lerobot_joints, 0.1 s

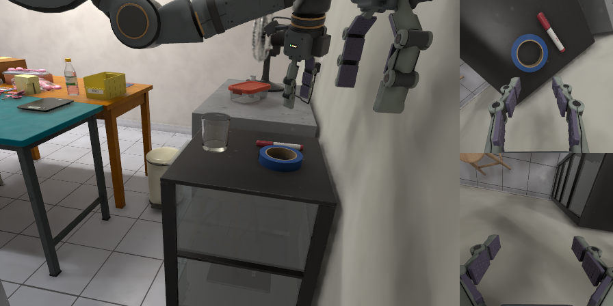R joints 55 -17 60 -11 -115 9, 623 -75 261, 0 0 -100, 0 100 0, 106. L joints 42 -4 70 -19 -107 -47, 624 248 189, 8 26 -96, 68 70 24, 52. Torso joints 878. Camera 479 -399 329, 0 91 -41, 100 2 6
{"right_j1.pos": 54.6, "right_j2.pos": -16.9, "right_j3.pos": 59.8, "right_j4.pos": -10.7, "right_j5.pos": -115.2, "right_j6.pos": 9.3, "right_grip.pos": 100, "left_j1.pos": 42.1, "left_j2.pos": -3.6, "left_j3.pos": 69.5, "left_j4.pos": -18.6, "left_j5.pos": -106.6, "left_j6.pos": -47.0, "left_grip.pos": 49, "t1.pos": 878.4}

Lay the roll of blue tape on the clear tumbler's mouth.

{"right_j1.pos": 54.6, "right_j2.pos": -16.9, "right_j3.pos": 59.9, "right_j4.pos": -10.7, "right_j5.pos": -115.2, "right_j6.pos": 9.3, "right_grip.pos": 100, "left_j1.pos": 38.1, "left_j2.pos": -4.5, "left_j3.pos": 72.4, "left_j4.pos": -22.8, "left_j5.pos": -104.1, "left_j6.pos": -59.5, "left_grip.pos": 49, "t1.pos": 878.4}
